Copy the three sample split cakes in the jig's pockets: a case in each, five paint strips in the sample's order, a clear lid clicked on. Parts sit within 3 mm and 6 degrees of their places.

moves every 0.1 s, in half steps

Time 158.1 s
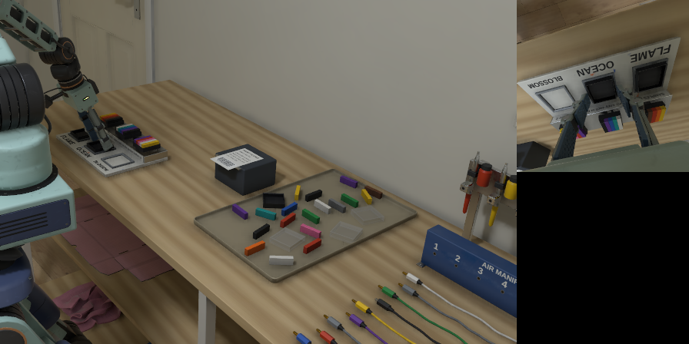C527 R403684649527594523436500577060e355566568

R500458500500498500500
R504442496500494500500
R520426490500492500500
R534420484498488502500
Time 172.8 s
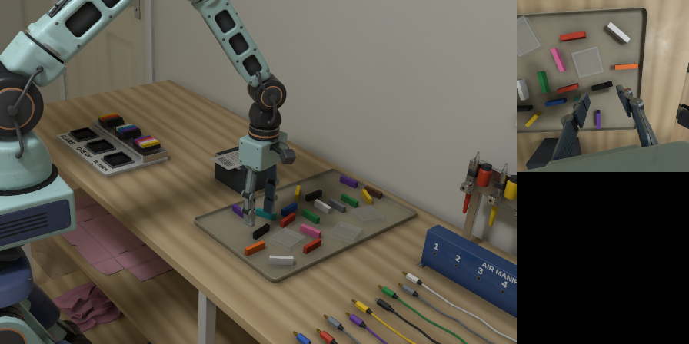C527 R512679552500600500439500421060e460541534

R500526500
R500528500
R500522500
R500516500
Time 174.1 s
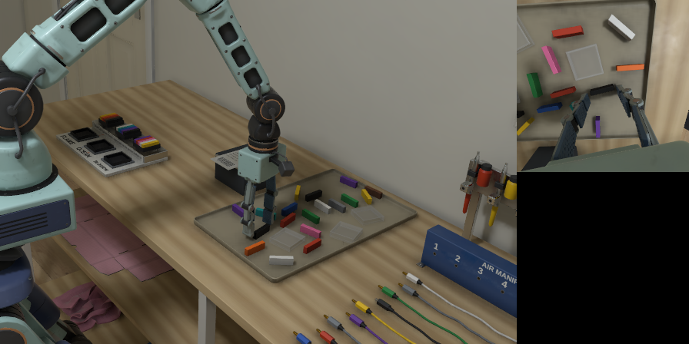C527 R512686552500600500439500421058e463545535

hold
hold
hold
R500500498500500500495
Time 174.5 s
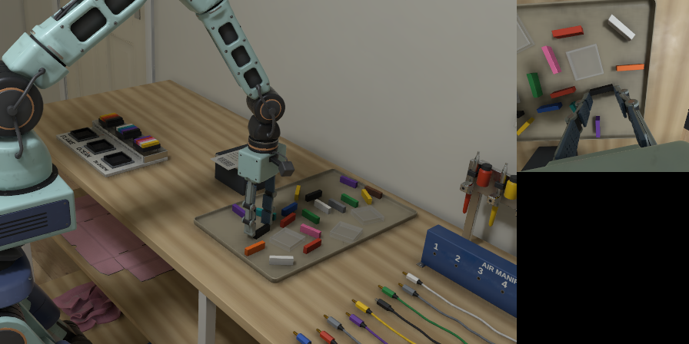C527 R512686552500600500439500421049e463545535

hold
R500500500
hold
R500498500
R500492500
R500480500
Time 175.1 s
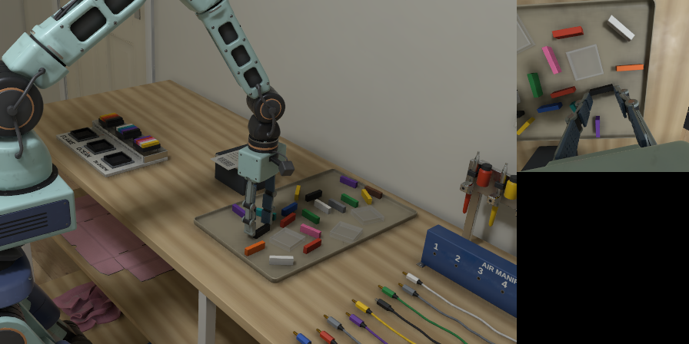C527 R512685552500600500439500421049e463544535

R498464502e478478502
R494448506
R478436520
R462434534498502500500
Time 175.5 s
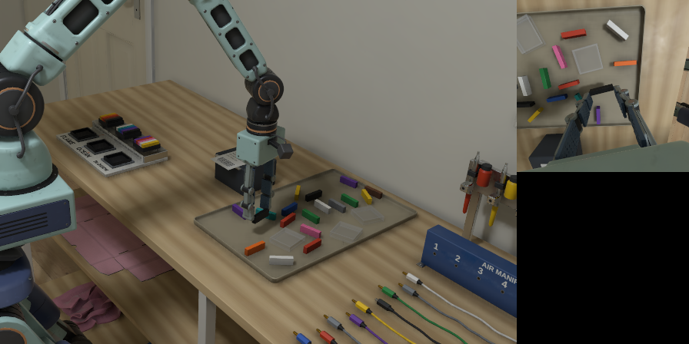C527 R511677553500600501439501421049e456537535

R440450552498504502500
R426470568500504502500
R420488572
R420496572500504500500
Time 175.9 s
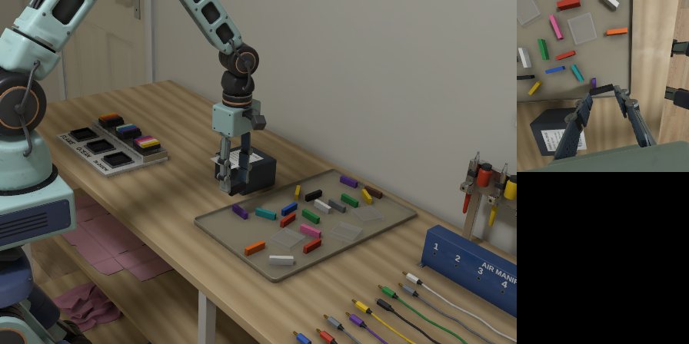C527 R495667568500600500437500422049e445531539

R418500574
R418500574500504502500e452498538
R418502574500504502500
R418502574502504502500
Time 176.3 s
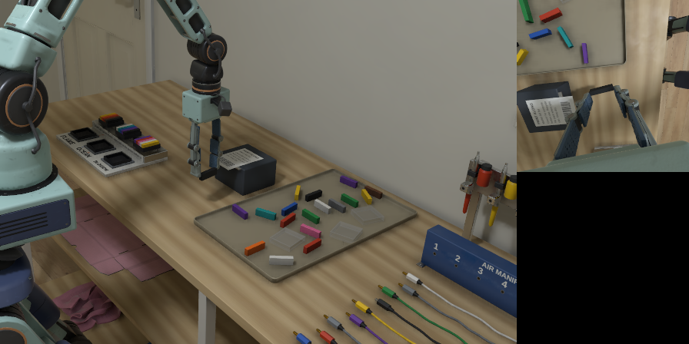C527 R478667584500600500434500425049e434531547

R418500572502504500500
R420498572500504500500
R418500574500504502500
R418500574500504502500
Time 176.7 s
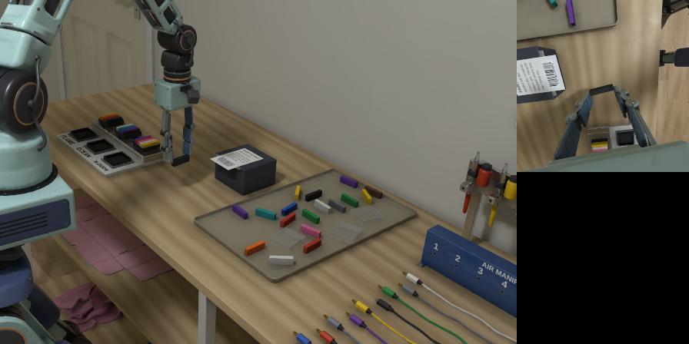C527 R460667600500600500432500427049e424532554

R420500572502504500500e448514532
R418500572502504500500
R418500574502504500500
R418500572500504500500
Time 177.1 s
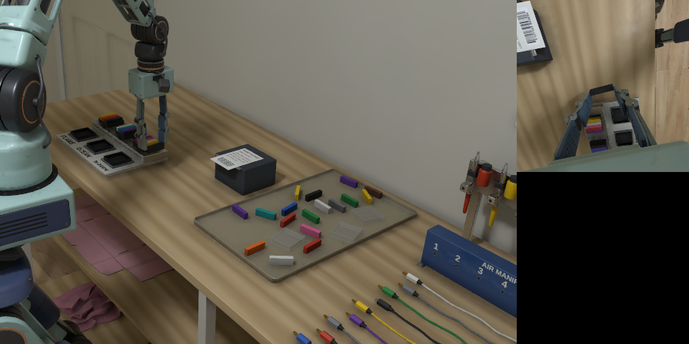C527 R442667617500600500430500429049e413535561

R418500572500504500500
R418500572502504502500
R418500574502504502500
R418500574502504500500
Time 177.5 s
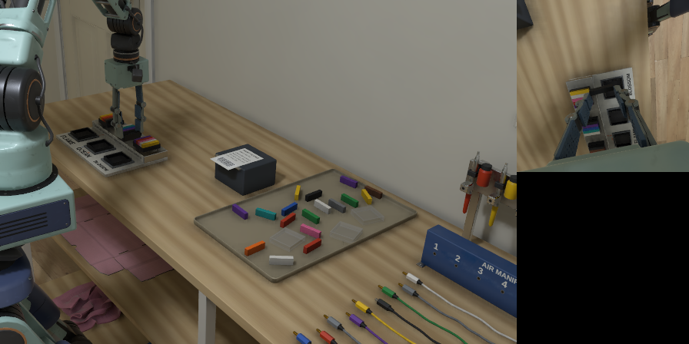C527 R425667633500600500427500431049e405542568

R418500574e452542532
R420500572502504500500
R418500572
R418502572502504502500
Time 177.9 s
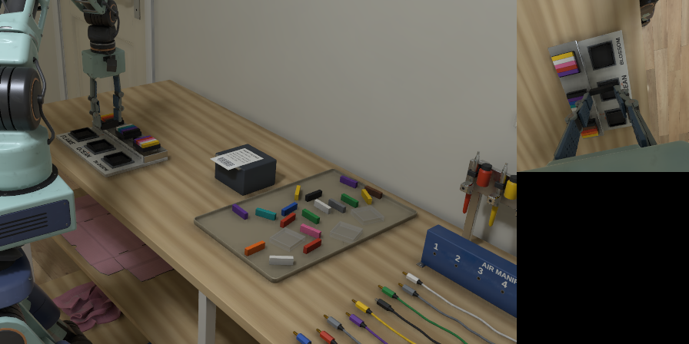C527 R407667649500600500425500433049e395552575

R420512572
R424522568502502500500
R440534554502502500500
R458542536502502502500
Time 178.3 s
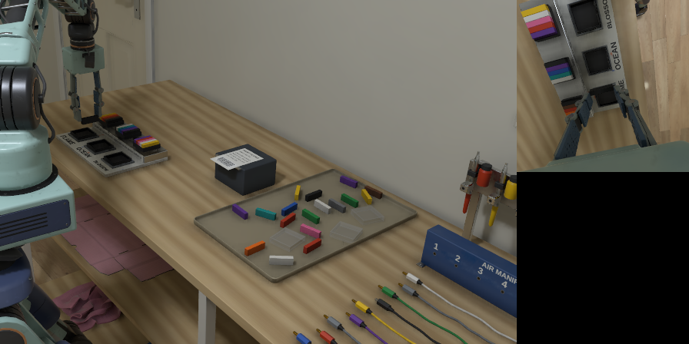C527 R392670663501600500424500435049e389569582

R480536520502502502500
R492526510
R496512504
hold
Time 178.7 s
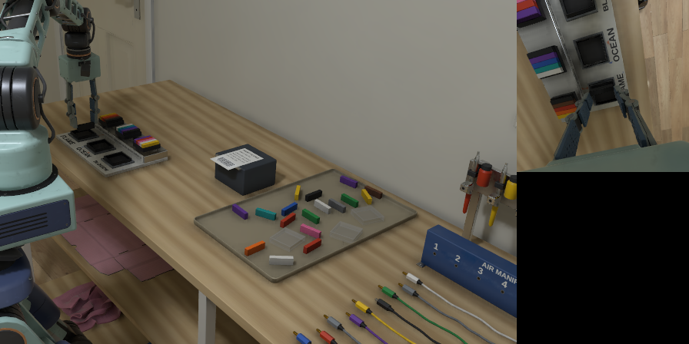C527 R388677667500600500423500436049e389576584

R500500500
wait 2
R500502500
R500506500
R500510500
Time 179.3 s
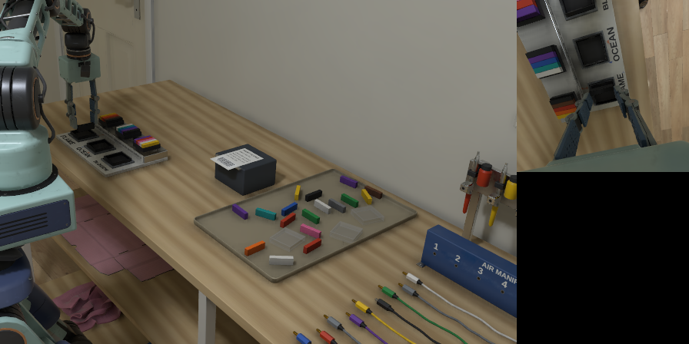C527 R388678667500600500423500436049e389576584

R500514500500502500500
R500514500
R500514500
R500512500
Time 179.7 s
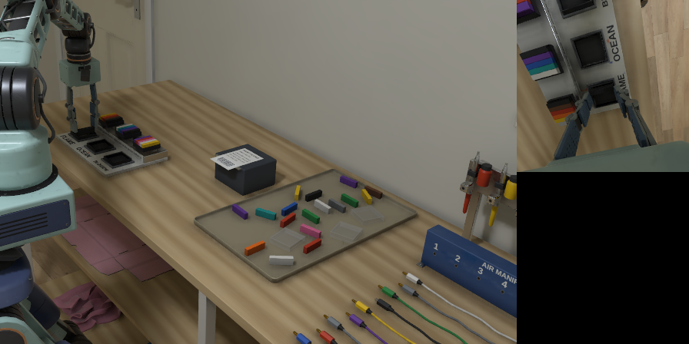C527 R388680667500600500423500436049e389578585

R502512500
R502510500
R500508498
hold
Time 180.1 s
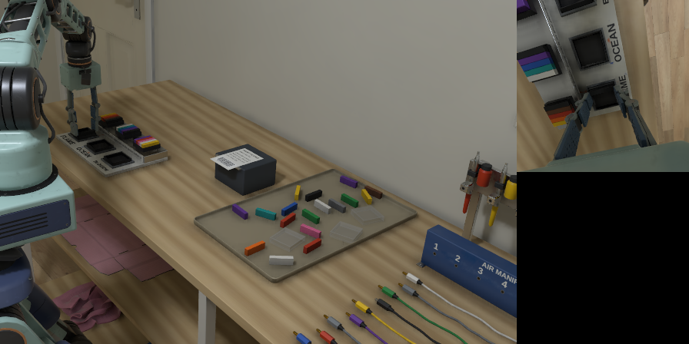C527 R388683666500600500423500436049e389579585

hold
hold
hold
R500500500500500500510
R500500500500500500508
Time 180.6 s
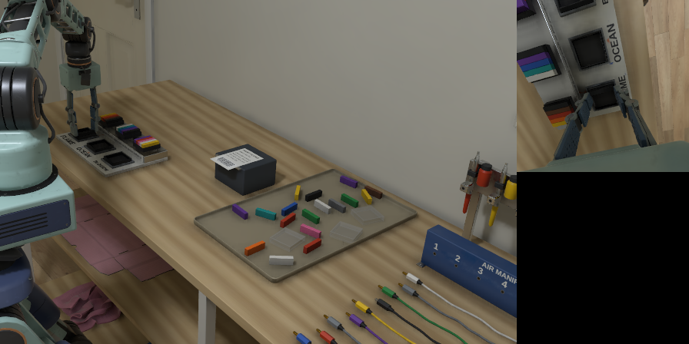C527 R388683666500600500423500436050e389579585

hold
hold
hold
hold
R500488500
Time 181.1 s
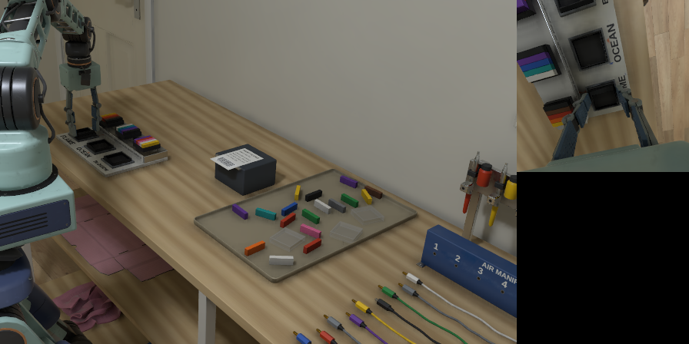C527 R388683666500600500423500436057e389579585

R502474500500500500503
R506456500500502500500
R514444496502506502500
R538438488504512504500e512434480
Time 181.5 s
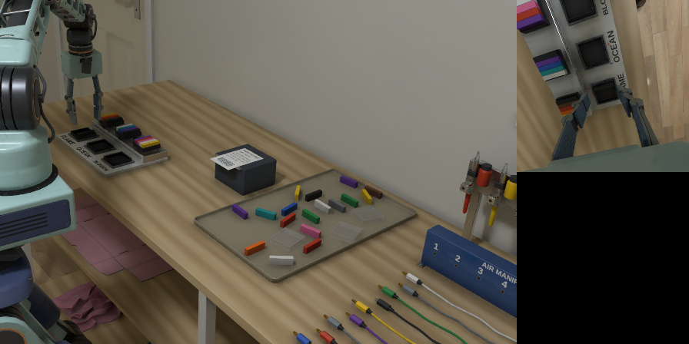C527 R389674666499600501422500438060e390572583

R564440480506514504500
R588458476506516504500
R600478472506518504500
R604492470506520506500
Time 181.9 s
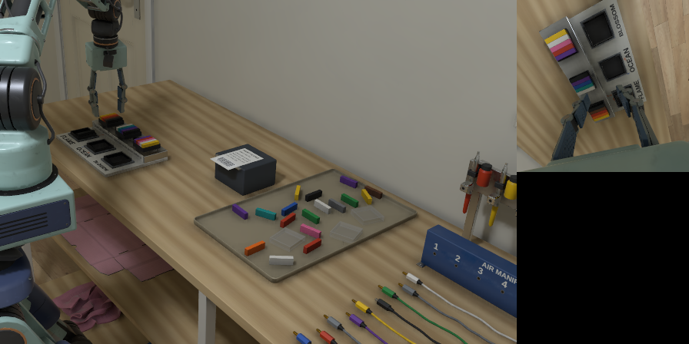C527 R410665660496600507414500450060e397557578

R604498468506520506500
R606500468508520504500
R604500470508520504500
R604500468508520502500e546476480
